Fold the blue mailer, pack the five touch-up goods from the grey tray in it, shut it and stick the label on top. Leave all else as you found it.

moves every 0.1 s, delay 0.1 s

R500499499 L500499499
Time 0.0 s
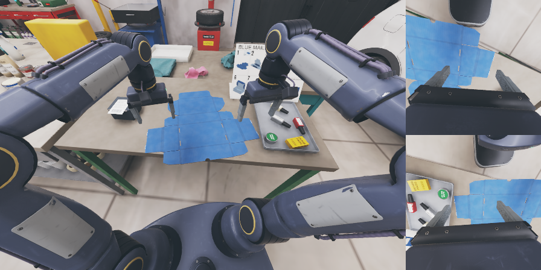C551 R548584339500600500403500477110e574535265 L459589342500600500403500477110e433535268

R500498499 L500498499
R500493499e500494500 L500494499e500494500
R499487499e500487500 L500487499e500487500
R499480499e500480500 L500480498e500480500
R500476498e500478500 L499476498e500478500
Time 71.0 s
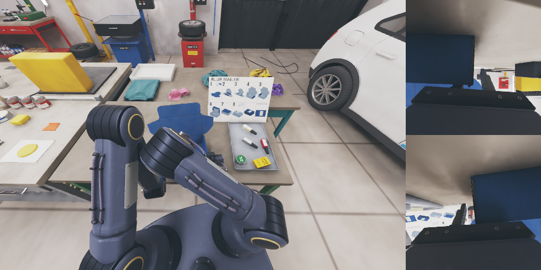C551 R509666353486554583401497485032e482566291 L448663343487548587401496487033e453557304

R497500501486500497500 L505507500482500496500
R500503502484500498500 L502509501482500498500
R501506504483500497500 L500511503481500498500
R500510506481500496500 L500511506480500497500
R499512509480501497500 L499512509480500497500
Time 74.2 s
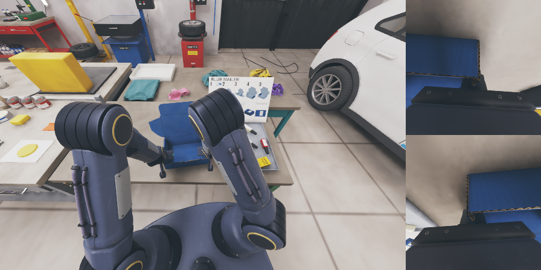C551 R507671359493586551401500485008e508548301 L449671350492586550401500485009e453547293

R500516498 L500516499
R500517498 L500518499
hold
R500515499
hold
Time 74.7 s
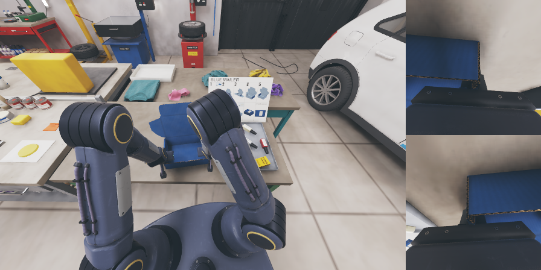C551 R506673360492586550401500485009e507549304 L448673351492586550401500485009e452549296

hold
hold
hold
hold
hold
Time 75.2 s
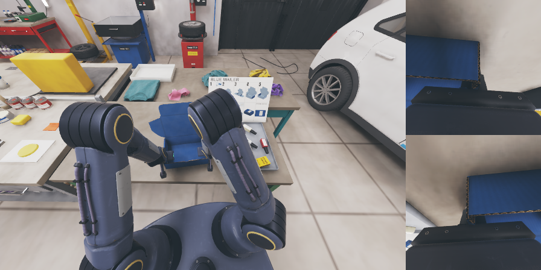C551 R506673360493587549401500485009e507549304 L448673351492586550401500485009e452549296

R500513500500500500506 L500514499499501500506
hold
R500514500
L500514500
R500515500 L500514500501500500506
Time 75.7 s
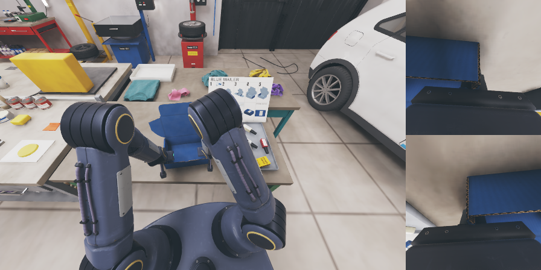C551 R506673359493587549401500486009e507549304 L448673350492587549401500485009e453549296

R500514501502500500506 L499514500
L499514501
R500513501
hold
hold
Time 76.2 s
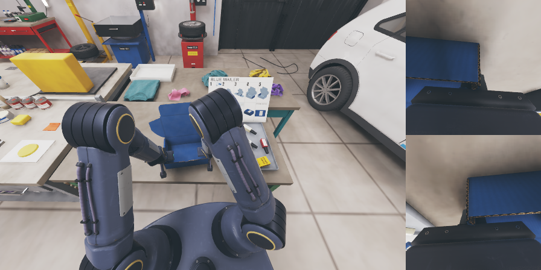C551 R506674359493588547401500486009e508549304 L448674350493588548401500485009e453549296

hold
hold
hold
hold
hold
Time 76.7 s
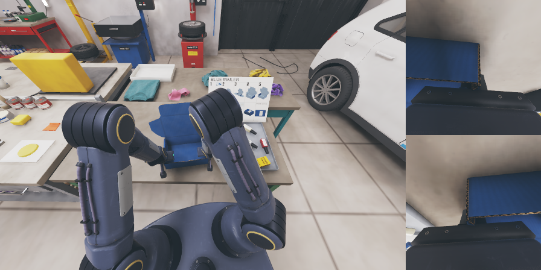C551 R506674359493588547401500486009e508549304 L448674350493588548401500485009e453549296

hold
hold
hold
hold
hold
